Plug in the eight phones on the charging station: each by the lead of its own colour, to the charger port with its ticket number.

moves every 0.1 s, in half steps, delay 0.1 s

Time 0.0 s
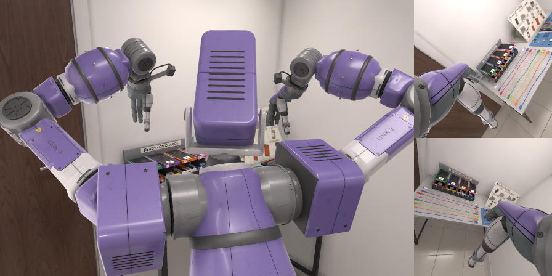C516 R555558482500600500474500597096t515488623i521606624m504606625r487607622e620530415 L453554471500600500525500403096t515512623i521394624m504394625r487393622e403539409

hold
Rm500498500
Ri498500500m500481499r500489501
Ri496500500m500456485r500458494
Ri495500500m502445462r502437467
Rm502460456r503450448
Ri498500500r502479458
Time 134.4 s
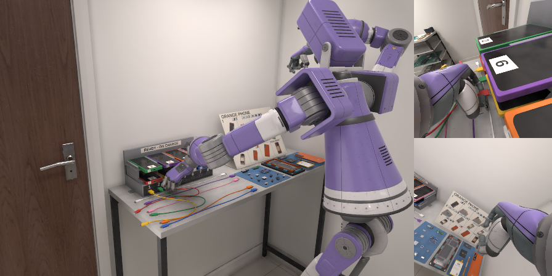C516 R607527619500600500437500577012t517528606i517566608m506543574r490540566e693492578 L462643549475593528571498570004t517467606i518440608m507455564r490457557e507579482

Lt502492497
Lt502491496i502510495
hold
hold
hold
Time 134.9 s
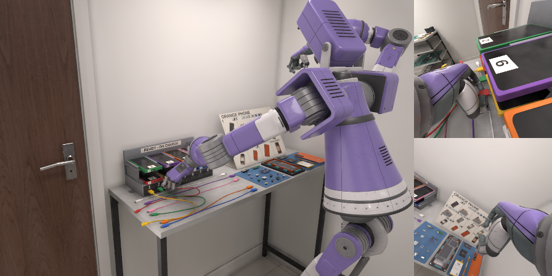C516 R607527619500600500437500577012t517528606i517566608m506543574r490540566e693492578 L462643549475593528571498570004t517467606i518440608m507455563r490457556e507579482

hold
hold
hold
hold
hold
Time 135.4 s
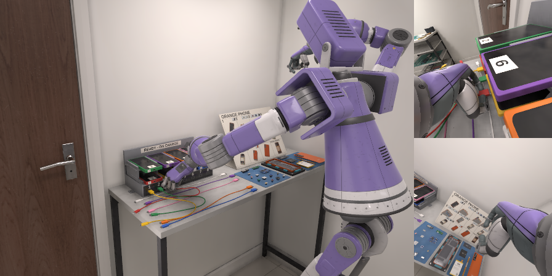C516 R607527619500600500437500577012t517528606i517566608m506543574r490540566e693492578 L462643549475593528571498570004t517467606i518440608m507455563r490457556e507579482

hold
hold
hold
hold
hold
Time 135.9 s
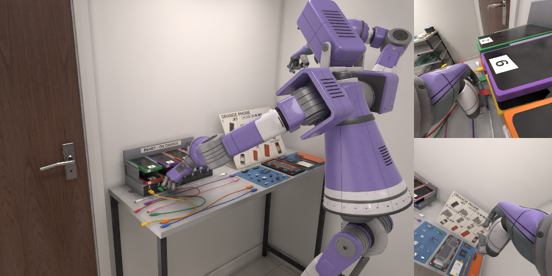C516 R607527619500600500437500577012t517528606i517566608m506543574r490540566e693492578 L462643549475593528571498570004t517467606i518440608m507455563r490457556e507579482

hold
hold
hold
hold
hold
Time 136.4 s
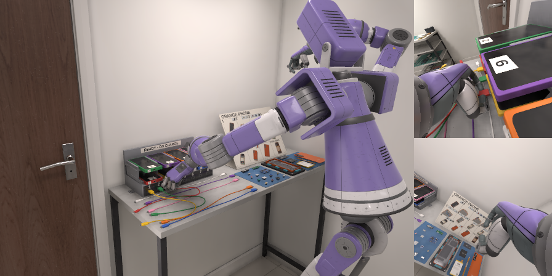C516 R607527619500600500437500577012t517528606i517566608m506543574r490540566e693492578 L462643549475593528571498570004t517467606i518440608m507455563r490457556e507579483

L497500503t503486493i503515491m500500501r500500501
L496500505500498500500t504479488i505520486
hold
L495500507500496500500i505521486m500500499
L492500510500494500500r500500499
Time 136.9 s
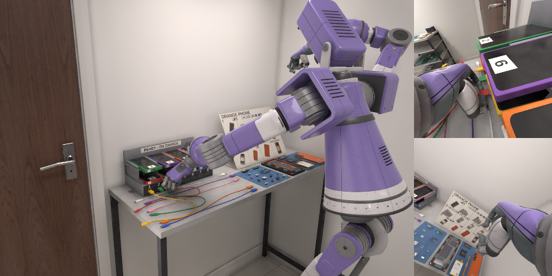C516 R607527619500600500437500577012t517528606i517566608m506543574r490540566e693492578 L462643549475593527570498571004t517467606i518440608m507455564r490457557e507580484

L492500512500494500500
L489498513502494501500
L490500511500494500500
L489498513500496500500
L489498513502496501500
